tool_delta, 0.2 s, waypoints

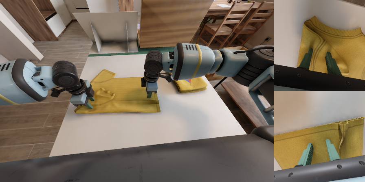R 66 431 295, 0 100 0, 8 0 -100, 36. L -241 429 229, 1 100 0, -8 0 100, 36. Base. Head -6 54. Camera 1246, 0 81 58, 100 0 0

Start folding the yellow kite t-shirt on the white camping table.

R500500501 L500500501500500500500 B500500500
